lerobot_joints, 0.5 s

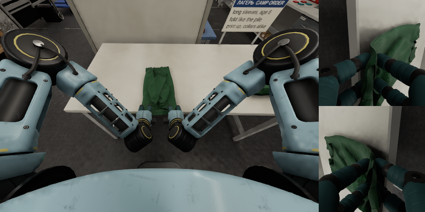R joints 105 13 -133 138 -150 91 140, 392 -69 56, 79 0 -62, -62 0 -79, 0, tips 19 -7 132, 19 8 133, -19 7 133, -19 -9 133. L joints 104 12 -132 137 -150 91 140, 392 65 54, 79 0 -62, 62 0 79, 0, tips 18 10 130, 19 -7 130, -19 -8 130, -19 8 130. Torso joints 642. Base. Head 0 57. Camera 123 0 528, 54 0 -84, 0 -100 0
{"right_j1.pos": 105.1, "right_j2.pos": 12.6, "right_j3.pos": -132.8, "right_j4.pos": 138.3, "right_j5.pos": -150.3, "right_j6.pos": 90.6, "right_j7.pos": 140.1, "right_grip.pos": 0, "right_thumb_x.pos": 18.7, "right_thumb_y.pos": -7.1, "right_thumb_z.pos": 132.1, "right_index_x.pos": 18.6, "right_index_y.pos": 8.4, "right_index_z.pos": 132.6, "right_middle_x.pos": -18.6, "right_middle_y.pos": 7.3, "right_middle_z.pos": 133.5, "right_ring_x.pos": -18.6, "right_ring_y.pos": -8.6, "right_ring_z.pos": 133.2, "left_j1.pos": 104.4, "left_j2.pos": 11.8, "left_j3.pos": -132.1, "left_j4.pos": 137.4, "left_j5.pos": -149.7, "left_j6.pos": 90.9, "left_j7.pos": 140.3, "left_grip.pos": 0, "left_thumb_x.pos": 18.3, "left_thumb_y.pos": 9.6, "left_thumb_z.pos": 129.9, "left_index_x.pos": 18.6, "left_index_y.pos": -6.8, "left_index_z.pos": 130.1, "left_middle_x.pos": -18.6, "left_middle_y.pos": -8.1, "left_middle_z.pos": 130.1, "left_ring_x.pos": -18.6, "left_ring_y.pos": 8.3, "left_ring_z.pos": 130.0, "t1.pos": 642.0, "forward.pos": 0.0, "left.pos": 0.0, "turn_left.pos": 0.0, "pan.pos": 0.0, "tilt.pos": 57.3}

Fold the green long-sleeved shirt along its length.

{"right_j1.pos": 109.9, "right_j2.pos": 16.7, "right_j3.pos": -127.2, "right_j4.pos": 142.3, "right_j5.pos": -140.6, "right_j6.pos": 86.7, "right_j7.pos": 135.9, "right_grip.pos": 0, "right_thumb_x.pos": 18.7, "right_thumb_y.pos": 20.5, "right_thumb_z.pos": 114.4, "right_index_x.pos": 18.6, "right_index_y.pos": -31.0, "right_index_z.pos": 103.0, "right_middle_x.pos": -18.6, "right_middle_y.pos": -33.6, "right_middle_z.pos": 102.5, "right_ring_x.pos": -18.6, "right_ring_y.pos": 33.1, "right_ring_z.pos": 102.3, "left_j1.pos": 108.3, "left_j2.pos": 16.1, "left_j3.pos": -126.0, "left_j4.pos": 141.5, "left_j5.pos": -140.4, "left_j6.pos": 88.0, "left_j7.pos": 135.5, "left_grip.pos": 0, "left_thumb_x.pos": 18.3, "left_thumb_y.pos": -13.4, "left_thumb_z.pos": 117.1, "left_index_x.pos": 18.6, "left_index_y.pos": 25.2, "left_index_z.pos": 107.1, "left_middle_x.pos": -18.6, "left_middle_y.pos": 24.7, "left_middle_z.pos": 107.2, "left_ring_x.pos": -18.6, "left_ring_y.pos": -24.5, "left_ring_z.pos": 107.1, "t1.pos": 641.8, "forward.pos": 0.1, "left.pos": 0.0, "turn_left.pos": 0.0, "pan.pos": 0.0, "tilt.pos": 57.3}
